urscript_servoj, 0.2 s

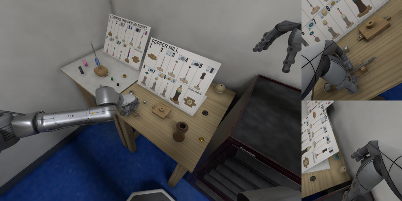R joints 12 83 23 135 82 -94 45, 477 -440 383, 0 0 -100, 100 0 0, 104, tips 9 -10 133, 25 112 135, 7 113 135, -11 113 131. L joints 50 44 -76 114 33 -53 45, 577 45 15, 0 0 -100, -71 71 0, 7, tips 17 -34 123, 18 -68 124, 7 -47 80, -11 -43 72. Torso joints 730. Base. Camera 132 -10 624, 64 -7 -76, -11 -99 0
servoj([0.2137, 1.4506, 0.3961, 2.3483, 1.4353, -1.6339, 0.7793]) # right
rq_move(0) # right
set_thumb([0.009, -0.010, 0.133]) # right
set_index([0.025, 0.112, 0.135]) # right
set_middle([0.007, 0.113, 0.135]) # right
set_ring([-0.011, 0.113, 0.131]) # right
servoj([0.8791, 0.7688, -1.3210, 1.9847, 0.5778, -0.9208, 0.7847]) # left
rq_move(237) # left
set_thumb([0.017, -0.034, 0.123]) # left
set_index([0.018, -0.068, 0.124]) # left
set_middle([0.007, -0.047, 0.080]) # left
set_ring([-0.011, -0.043, 0.072]) # left
set_torso([0.730])
set_base([0.000, 0.000, 0.0000])

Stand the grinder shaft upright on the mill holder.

rq_move(255) # left
set_thumb([0.018, -0.040, 0.123]) # left
set_index([0.019, -0.062, 0.124]) # left
set_ring([-0.011, -0.044, 0.071]) # left
set_base([0.000, 0.000, 0.0001])
